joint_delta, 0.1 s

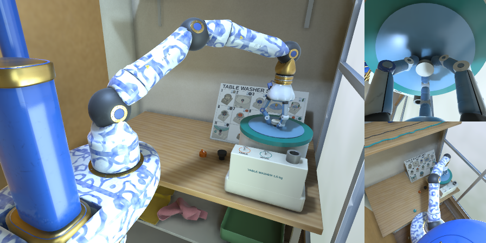R joints 23 53 -41 64 33 75 28, 482 -403 221, -1 1 -100, 2 -100 -1, 30, tips 0 -23 146, 19 11 146, -21 13 146. Torso joints 589. Base. Camera -396 -437 569, 83 40 -39, 43 -90 0

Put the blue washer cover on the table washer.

R501501500500500500500503t500498500i501501500m498501500 B500500500
